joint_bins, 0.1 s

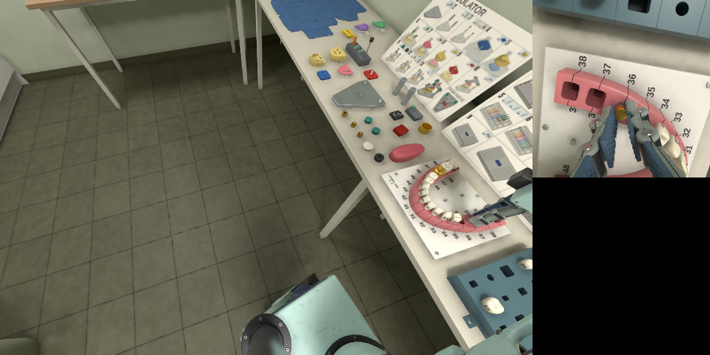R joints -22 33 -16 99 10 50 79, 527 81 77, 0 -1 -100, -98 -21 1, 14. Torso joints 346. Base. Camera -49 192 614, 24 43 -87, 87 -49 0

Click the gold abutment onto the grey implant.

128 129 128 128 128 127 128 0 128 128 128 128
